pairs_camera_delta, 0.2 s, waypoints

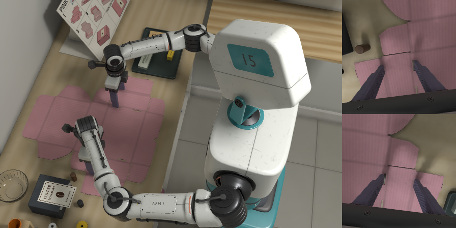R -210 -73 1872, -2 53 85, 22 -83 52, 77. L -276 177 1716, -2 53 85, 22 -83 52, 76. Base. Camera 2399, 2 -53 -85

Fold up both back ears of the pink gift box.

R: position x=-1 y=+6 z=+9 rotation rx=+0.0 ry=-0.1 rz=+0.1 | L: position x=+0 y=+6 z=+10 rotation rx=+0.0 ry=-0.1 rz=+0.0 | base forward=+0 left=+0 turn_left=+0.0
